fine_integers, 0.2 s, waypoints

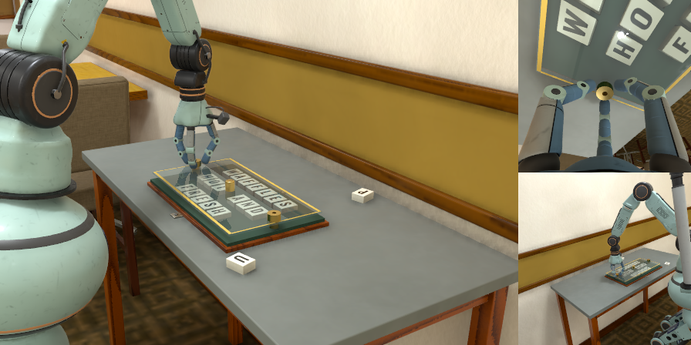R 394 108 51, 0 -1 -100, -94 33 0, 32, tips 0 -24 146, 21 12 146, -21 12 147. Base. Camera -435 -941 498, 66 67 -34, 71 -71 0
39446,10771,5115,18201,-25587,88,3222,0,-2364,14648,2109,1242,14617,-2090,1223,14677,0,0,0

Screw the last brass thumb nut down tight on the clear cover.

39422,10758,5108,21411,-22982,78,2402,0,-1883,14646,1815,1045,14616,-1600,926,14674,3,8,1
